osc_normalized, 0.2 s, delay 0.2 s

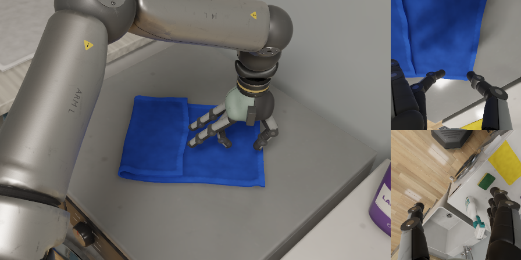R 551 21 1183, 0 0 -100, 0 100 0, 126, tips 0 -75 145, 23 74 147, 0 74 147, -23 74 147. L 378 705 922, -1 1 -100, 100 -3 -1, 42, tips 0 31 145, 23 -103 129, 0 -29 147, -23 -102 129. Camera 258 -8 1656, 2 71 -70, 100 2 5

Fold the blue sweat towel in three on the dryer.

[0.000, 0.000, 0.000, 0.000, 0.000, 0.000, -1.00, 0.000, 0.000, 0.000, 0.000, 0.000, 0.000, 0.000, 0.000, 0.000, 0.000, 0.000, 0.000, 0.037, -0.048, -0.124, 0.001, -0.005, -0.009, 0.34, 0.000, 0.000, 0.000, 0.000, 0.000, 0.000, 0.000, 0.000, 0.000, 0.000, 0.000, 0.000]
